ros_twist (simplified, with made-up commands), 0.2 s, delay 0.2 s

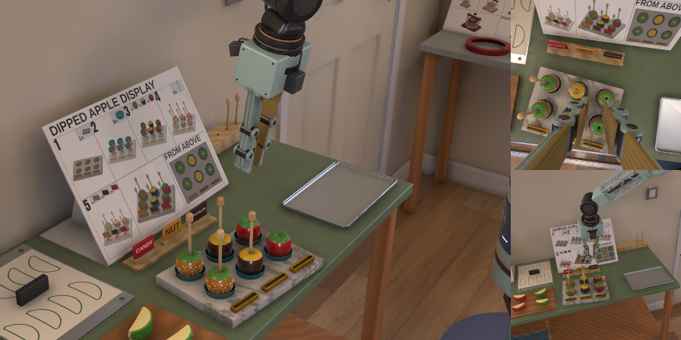R 761 370 230, 18 -9 -98, -50 -87 -1, 25. Base. Camera 686 1727 918, 4 -88 -47, -100 -6 3

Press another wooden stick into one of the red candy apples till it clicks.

twist: {linear: {x: 0.034, y: -0.229, z: -0.027}, angular: {x: 0.03, y: 0.00, z: 0.01}}
gripper: {position: 0.025}
cmd_vel: {linear: {x: 0.000, y: 0.000}, angular: {z: 0.00}}
